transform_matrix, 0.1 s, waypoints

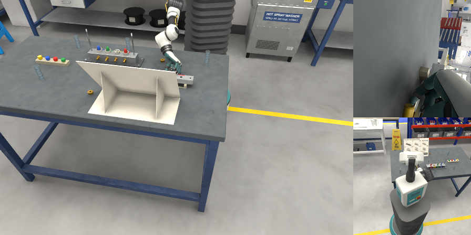R 642 -388 865, 67 -39 -64, 44 89 -9, 22, tips 15 21 124, 15 73 126, 7 43 75, -10 40 66, -21 39 59. Base. Camera 1728 -549 1663, -69 12 -71, 17 99 1
matrix: -0.604 0.437 0.667 0.642 0.216 0.895 -0.390 -0.388 -0.767 -0.092 -0.635 0.865; gripper: 0.022; thumb: 0.015 0.021 0.124; index: 0.015 0.073 0.126; middle: 0.007 0.043 0.075; ring: -0.010 0.040 0.066; little: -0.021 0.039 0.059
base: 0.000 0.000 0.000

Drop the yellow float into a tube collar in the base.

matrix: -0.605 0.437 0.666 0.640 0.216 0.895 -0.390 -0.391 -0.767 -0.092 -0.636 0.865; gripper: 0.023; index: 0.015 0.072 0.125
